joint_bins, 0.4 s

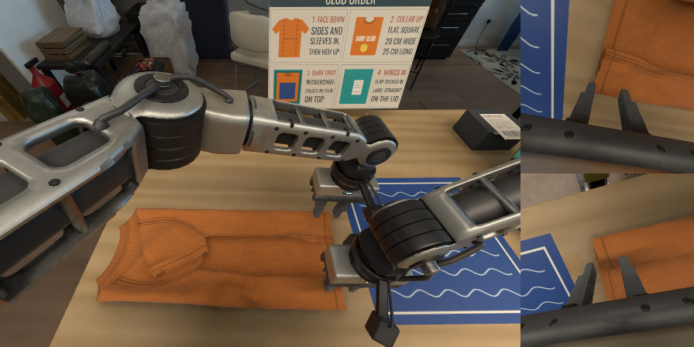R joints 92 45 -128 143 -120 63 -77, 230 -144 849, 0 9 -100, 0 100 9, 34. L joints 83 -19 -107 62 90 -79 -97, 380 -148 850, 0 8 -100, -1 100 8, 34. Torso joints 426. Base. Head 0 50. Camera 117 0 1294, 64 0 -77, 0 -100 0

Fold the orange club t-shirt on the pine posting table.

119 128 129 124 121 128 127 79 123 126 125 124 126 131 126 78 129 128 128 128 128 128
